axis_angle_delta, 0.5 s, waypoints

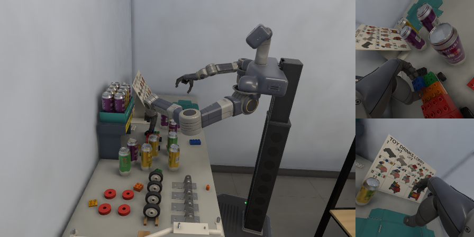R 494 -270 1036, 37 0 -93, 93 0 37, 73, tips 15 2 124, 24 91 125, 7 91 126, -10 41 66, -22 39 59. L 568 135 902, 14 4 -99, -21 98 1, 34, tips 14 -21 124, 23 -70 125, 7 -70 125, -10 -43 56, -22 -42 51. Base. Camera 118 1352 1568, 22 -88 -42, -96 -26 6

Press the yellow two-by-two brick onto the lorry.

right position: 0.0 0.0 0.0; rotation: -0.55 -0.83 -0.07 0.1; gripper: 7.4; thumb: 0.0 0.0 0.0; index: 0.0 0.0 0.0; middle: 0.0 0.1 0.0; ring: 0.0 0.0 0.0; little: 0.0 0.0 -0.1
left position: 0.0 0.0 2.4; rotation: 0.40 -0.86 -0.32 0.1; gripper: 4.2; thumb: 0.1 0.4 0.0; index: 0.0 -0.4 0.0; middle: 0.0 -0.5 0.0; ring: 0.0 0.2 0.8; little: 0.1 0.3 0.8
base: 0.0 0.0 0.0
